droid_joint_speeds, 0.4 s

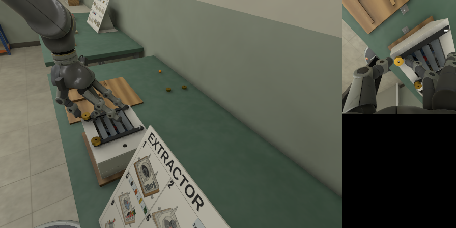R joints -80 30 -63 135 31 43 14, 408 141 116, 3 -2 -100, 76 -65 4, 32, tips 0 -29 176, 30 122 160, 0 27 178, -30 122 159. Torso joints 823. Base. Camera 344 -406 511, 48 62 -63, 81 -58 5

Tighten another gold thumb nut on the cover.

[0.52, -0.33, 0.57, 0.04, -0.35, -0.29, -1.62, 0.79, 0.000, 0.000, 0.000, 0.000, 0.003, -0.003, 0.000, 0.000, 0.000, 0.000, 0.004, -0.006, 0.002, 0.000, 0.000, 0.000]
